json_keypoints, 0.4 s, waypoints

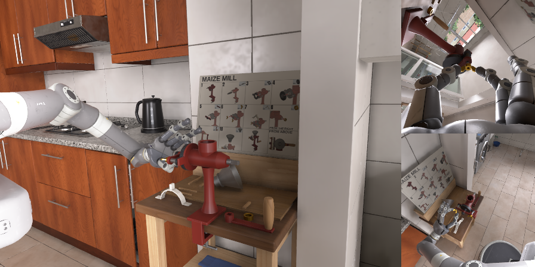R 657 35 168, -6 -98 21, 63 13 77, 32, tips 0 -28 175, 30 94 176, 0 27 178, -30 95 176. Base. Camera 10 -628 389, 73 66 -18, 66 -75 -4
{"arm": {"points": [664.5, 151.7, 143.4, 641.0, 31.2, 148.4, 674.0, 37.8, 188.5], "thumb": [0.0, -28.3, 175.4], "index": [30.3, 94.3, 175.9], "middle": [0.0, 27.3, 177.6], "ring": [-30.3, 94.9, 176.0]}, "base": [0.0, 0.0, 0.000]}

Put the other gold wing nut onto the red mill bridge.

{"arm": {"points": [668.2, 144.9, 141.9, 646.6, 25.9, 152.6, 669.8, 30.3, 181.9], "thumb": [0.0, -9.3, 168.4], "index": [30.3, 94.3, 175.8], "middle": [0.0, -3.6, 165.5], "ring": [-30.3, 95.5, 175.6]}}
